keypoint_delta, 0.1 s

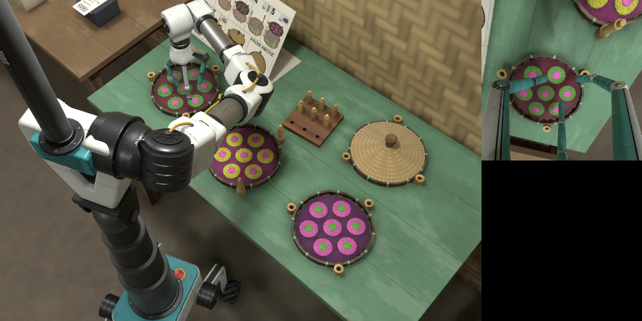R -241 1398 1191, 0 100 -1, -81 -1 -59, 67, tips 0 -40 200, 35 20 199, -34 20 200. Base. Camera 1494, -4 84 54, 100 5 0

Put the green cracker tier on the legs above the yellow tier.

R475521551526500519476502485t500483500i515509500m484509500
